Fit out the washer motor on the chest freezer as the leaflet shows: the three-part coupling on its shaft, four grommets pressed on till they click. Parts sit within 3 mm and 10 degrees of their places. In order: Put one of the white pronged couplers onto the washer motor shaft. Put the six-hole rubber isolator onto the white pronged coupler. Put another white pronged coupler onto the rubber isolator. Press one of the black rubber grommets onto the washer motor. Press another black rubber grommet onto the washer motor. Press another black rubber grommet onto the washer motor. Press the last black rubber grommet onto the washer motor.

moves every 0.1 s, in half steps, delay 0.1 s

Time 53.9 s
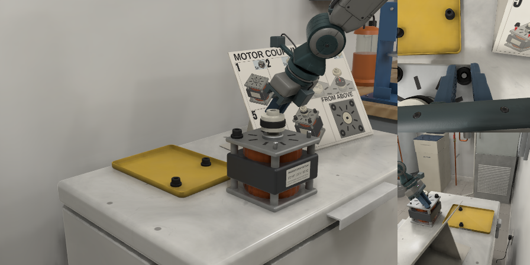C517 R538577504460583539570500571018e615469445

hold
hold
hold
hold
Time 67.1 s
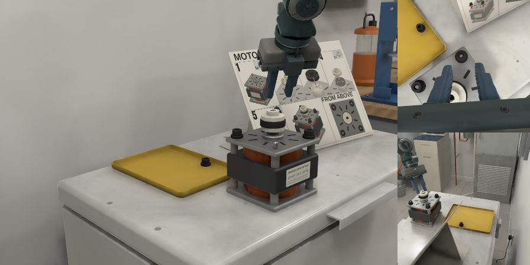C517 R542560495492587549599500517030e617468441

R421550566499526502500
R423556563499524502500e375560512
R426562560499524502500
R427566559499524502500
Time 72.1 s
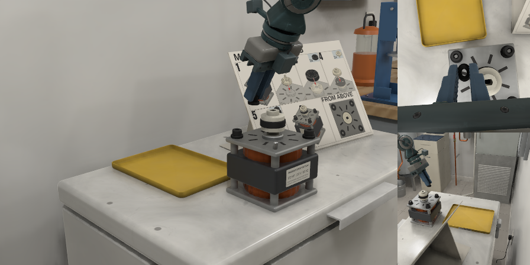C517 R528558480470589535576500566014e623467442

R534552434498474499500
R520566459498484499500
R510558482
R504538493
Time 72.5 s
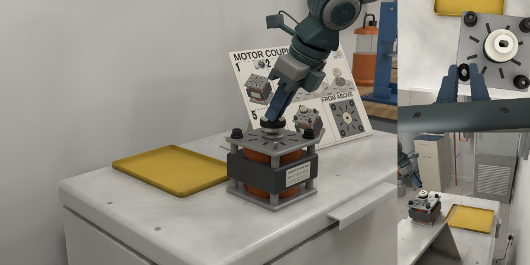C517 R535564467464589529563500578014e630467441

R501518498
hold
hold
hold
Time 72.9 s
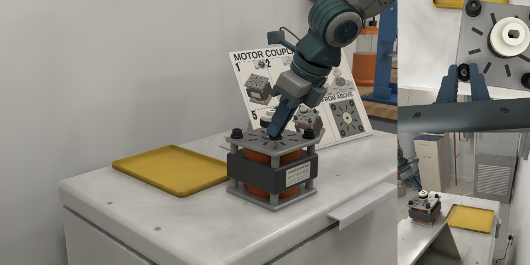C517 R535571466464589528562500579015e627467441

hold
R500500500
R500504500
R500510500
R500512500
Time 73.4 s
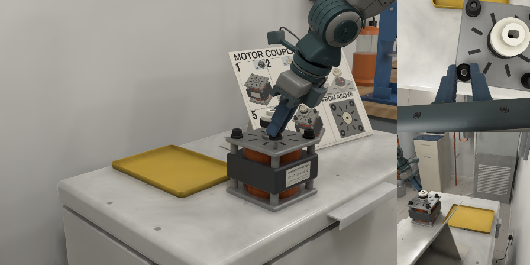C517 R535571466464589528562500579017e627467441

R500512500
R500512500
R500512500
R500512500
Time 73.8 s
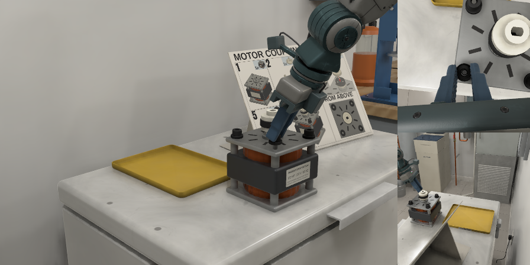C517 R536574466464589528562500579018e625467441

R500512500
R500512500
R500512500
R500514500
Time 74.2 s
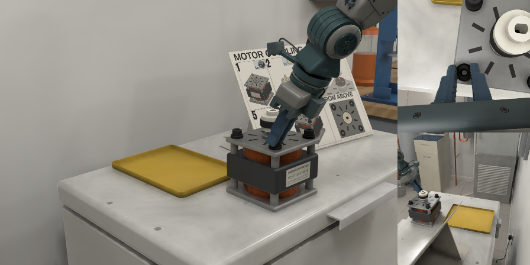C517 R535576466464589528562500579018e624467441

R500518500
R500522500
R500526500
R498530499
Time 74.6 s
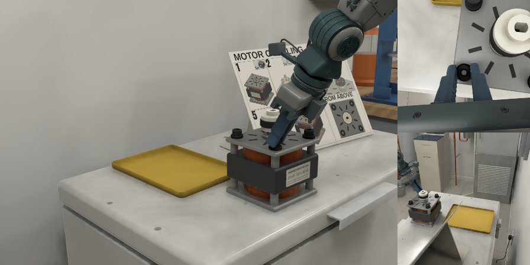C517 R536577466463589529562500579018e623467441

R498532499
R497502500498500499500
hold
hold
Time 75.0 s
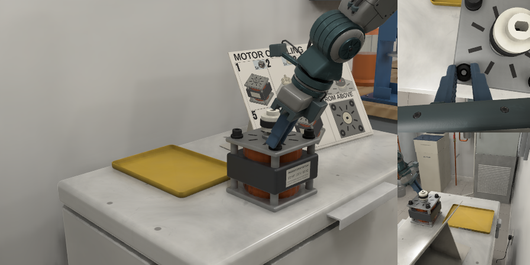C517 R536577466463588529562500579018e623467441

hold
hold
hold
R498498499498498499500
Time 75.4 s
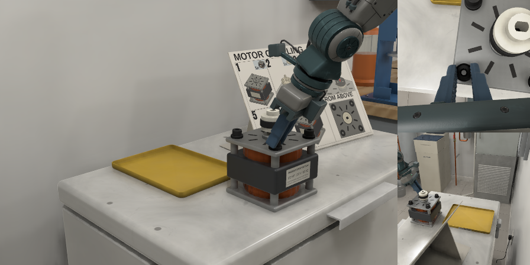C517 R536577466464589528562500578018e623467441

R498496499
R498494499
hold
R498494499502500501500
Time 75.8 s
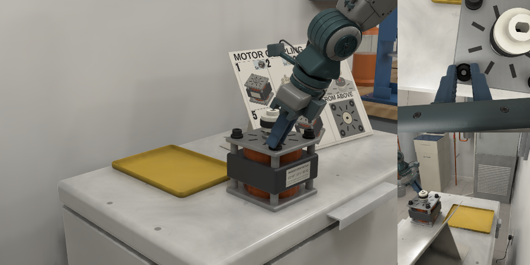C517 R536577466464589527561500579018e624467441

hold
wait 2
R500500500500500500500
hold
hold
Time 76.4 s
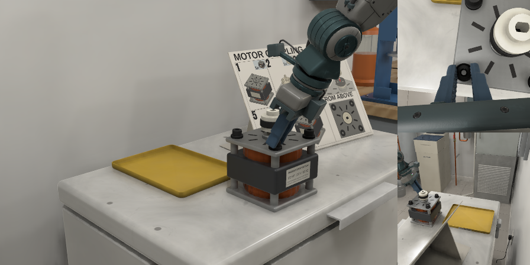C517 R536577466464589528562500579018e623467441

hold
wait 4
R500500500500500500512
hold
hold
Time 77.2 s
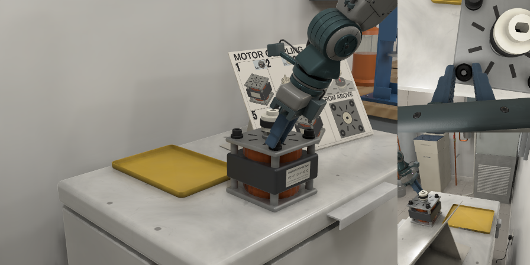C517 R536577466464589528562500579030e623467441

hold
R500496500
R500480500
R500458500
R503428503502500501500
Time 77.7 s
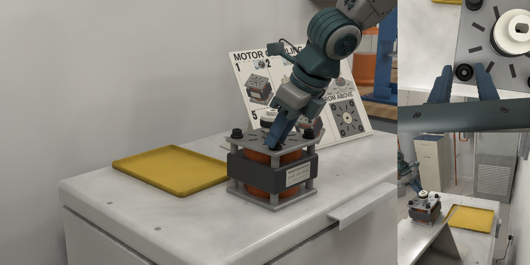C517 R536577466464589528562500579030e624467441

R508406507502500501539
R515392510
R519390514498500499540
R521400518498502499537
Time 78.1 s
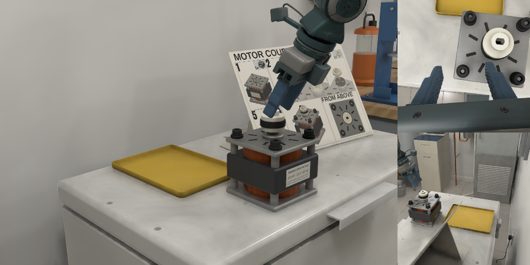C517 R537558467464589528561500579069e637466442

R520416520500502500529
R517442517
R512466511
R506486505
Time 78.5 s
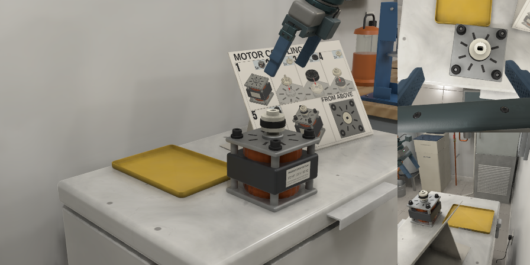C517 R541541470464589528562500579110e647467443

hold
hold
hold
hold
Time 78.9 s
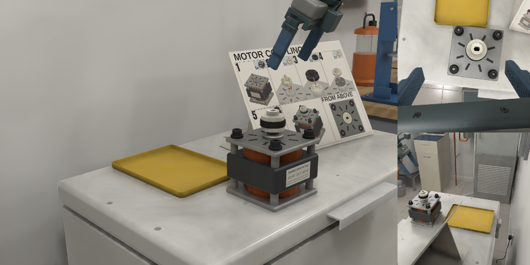C517 R541539471464589528562500579110e648467443

hold
hold
hold
hold
